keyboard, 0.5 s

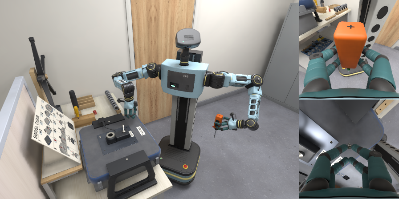R -141 714 944, 3 100 -1, 32 0 95, 8, tips 19 -11 131, 19 13 131, -19 5 131, -19 -9 131. L 491 820 979, -73 40 56, 61 0 79, 35, tips 18 27 130, 19 -24 130, -19 -25 130, -19 26 131. Base. Camera 1635, -1 52 85, 100 2 0

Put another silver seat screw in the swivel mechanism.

R> d1 s1 x8 L> d1 s1 x15 B 90 100 -0.4
